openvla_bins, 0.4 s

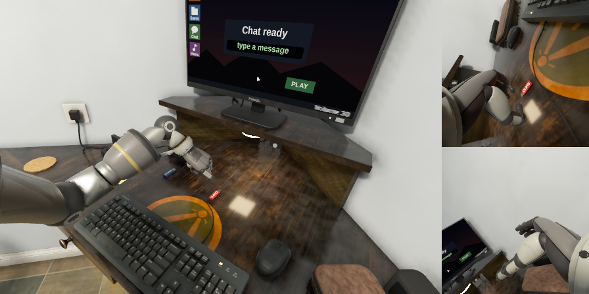R 129 150 89, 7 -45 89, 99 -11 -13, 81, tips 13 -10 103, 18 89 104, 3 90 105, -11 90 102, -24 88 86. L -60 100 698, 15 66 74, -82 -34 46, 16, tips 14 -20 90, 14 -59 91, 5 -37 62, -8 -34 56, -18 -33 50. Camera 1265, 6 -86 -50

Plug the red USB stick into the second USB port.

128 128 128 128 128 128 255 128 128 128 128 128 128 128 128 128 128 128 128 128 128 128 150 136 116 128 129 129 51 128 128 128 128 128 128 128 128 128 128 128 128 128 128 128
